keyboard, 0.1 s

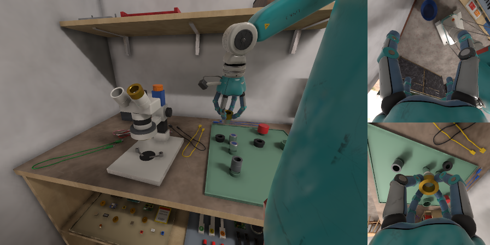R 147 158 430, 5 98 17, 62 -16 77, 33, tips 0 -23 123, 23 0 123, 0 23 123, -23 0 123. L -420 -143 -153, 3 100 -3, 36 2 93, 126, tips 0 73 123, 73 0 123, 0 -73 123, -73 0 123. Base. Head -53 24. Camera 342, 0 41 91, 100 0 0

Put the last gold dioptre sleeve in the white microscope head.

R> a23 r16 s3 i2 x15
